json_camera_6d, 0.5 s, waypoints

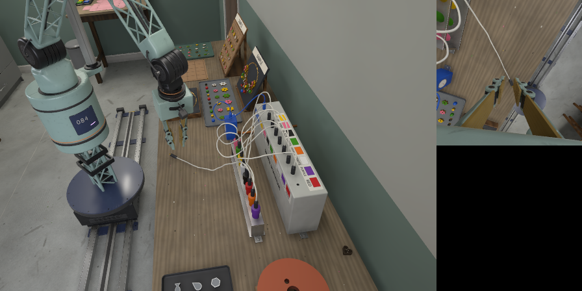R -161 -15 1127, -4 66 75, -91 29 -30, 26. Camera 844, -7 -75 -66
{"arm": {"position": [-0.161, -0.015, 1.127], "rotation": [0.420, 0.691, -0.588, -0.907, 0.292, -0.304], "gripper": 0.026}}

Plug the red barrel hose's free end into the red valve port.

{"arm": {"position": [-0.183, 0.007, 1.191], "rotation": [0.777, 0.449, -0.441, -0.628, 0.506, -0.591], "gripper": 0.026}}
